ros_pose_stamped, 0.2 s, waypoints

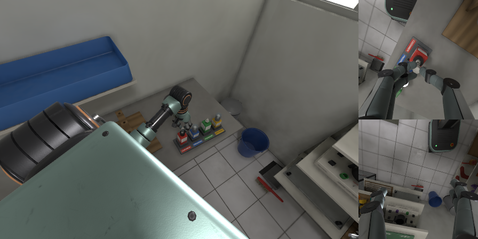R 376 -404 368, 0 0 -100, 0 100 0, 126, tips 0 -75 146, 12 74 147, -12 74 147. L 445 307 190, 1 -5 -100, -18 98 -5, 4, tips 0 11 145, 12 -11 146, -12 -10 146. Base. Head 40 55. Camera 108 45 875, 44 37 -82, 64 -77 0
right_pose: {position: {x: 0.3755, y: -0.4042, z: 0.3676}, orientation: {x: 0.000, y: -1.000, z: -0.001, w: 0.001}}
right_gripper: {position: 0.1261}
right_thumb: {thumb_x: 0.0000, thumb_y: -0.0749, thumb_z: 0.1456}
right_index: {index_x: 0.0115, index_y: 0.0737, index_z: 0.1467}
right_middle: {middle_x: -0.0115, middle_y: 0.0737, middle_z: 0.1467}
left_pose: {position: {x: 0.4445, y: 0.3068, z: 0.1901}, orientation: {x: -0.090, y: 0.996, z: -0.024, w: 0.005}}
left_gripper: {position: 0.0037}
left_thumb: {thumb_x: 0.0000, thumb_y: 0.0106, thumb_z: 0.1446}
left_index: {index_x: 0.0115, index_y: -0.0109, index_z: 0.1463}
left_middle: {middle_x: -0.0115, middle_y: -0.0095, middle_z: 0.1456}
base: {forward: 0.0000, left: 0.0000, turn_left: 0.000}
head: {pan: 0.696, tilt: 0.961}

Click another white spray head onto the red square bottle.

right_pose: {position: {x: 0.3752, y: -0.4041, z: 0.3677}, orientation: {x: 0.000, y: -1.000, z: -0.001, w: 0.001}}
right_index: {index_x: 0.0115, index_y: 0.0736, index_z: 0.1468}
right_middle: {middle_x: -0.0115, middle_y: 0.0736, middle_z: 0.1468}
left_pose: {position: {x: 0.4443, y: 0.3077, z: 0.1844}, orientation: {x: -0.091, y: 0.996, z: -0.023, w: 0.005}}
left_gripper: {position: 0.0000}
left_thumb: {thumb_x: 0.0000, thumb_y: 0.0018, thumb_z: 0.1409}
left_index: {index_x: 0.0115, index_y: -0.0021, index_z: 0.1433}
left_middle: {middle_x: -0.0115, middle_y: -0.0030, middle_z: 0.1431}
head: {pan: 0.694, tilt: 0.961}
